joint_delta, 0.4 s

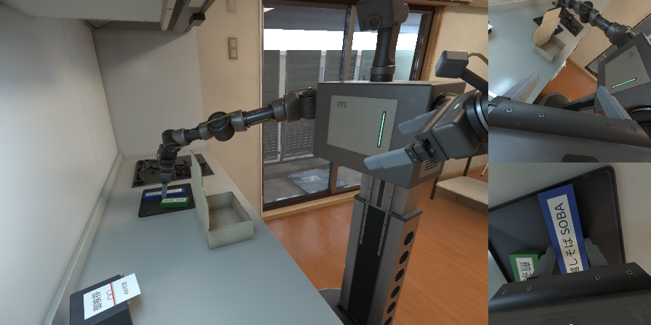R joints 77 37 -127 15 -49 36 -75, 617 -655 27, 20 -6 -98, -28 -96 0, 54. L joints 72 68 -29 127 -65 49 -72, 371 237 437, -5 -87 -50, -93 -13 33, 110. Torso joints 798. Base. Camera 786 458 557, -46 -82 -35, -87 50 -3

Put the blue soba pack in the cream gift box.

R565555574605421403458498 L498503502502502502501500 B500500500
